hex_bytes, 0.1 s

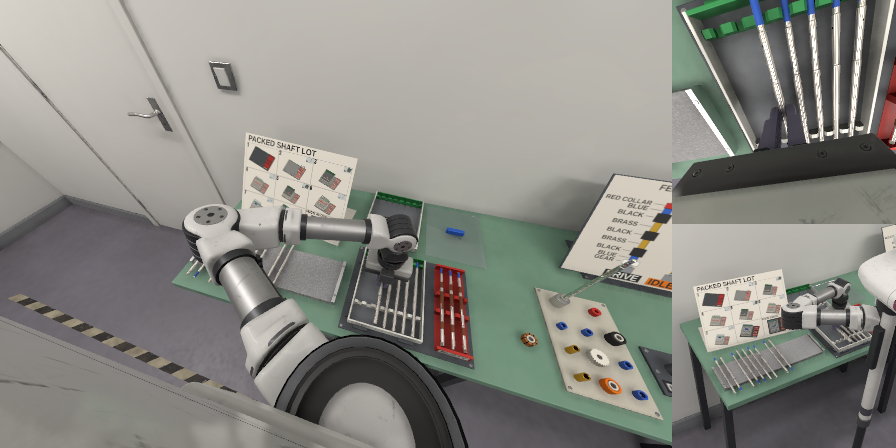R 134 596 301, -1 100 0, 96 1 -28, 9. Base. Head 16 49. Camera 1445, 0 75 66, 100 0 0

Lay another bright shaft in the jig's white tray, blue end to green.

80180384A800800800FFB800800800800800
